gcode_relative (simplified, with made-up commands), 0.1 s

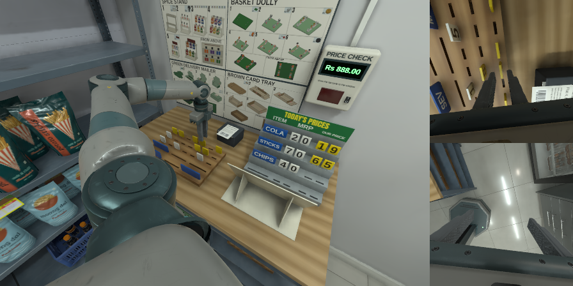R 457 -390 351, 0 0 -100, 0 -100 0, 128. L 422 693 84, 0 -1 -100, 91 42 0, 27. Base. Head 57 41. Camera 99 73 640, 41 64 -65, 84 -54 0

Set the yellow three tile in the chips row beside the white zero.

T2 G91 G1 X0.4 Y-0.3 Z-0.8 A0.3 B0.2 C0.0 S26.9
